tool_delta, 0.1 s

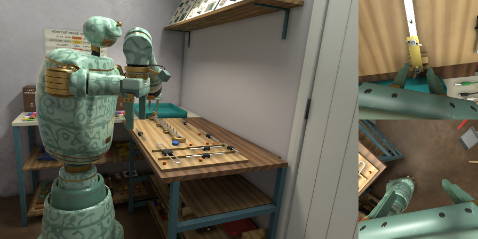R -115 169 692, 0 100 0, -13 0 -99, 110. L -170 347 1764, 1 100 0, -100 1 -1, 42. Base. Camera 440, 1 23 97, 100 -6 0

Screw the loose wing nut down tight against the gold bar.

R500500500 L500499499500500441500 B500500500
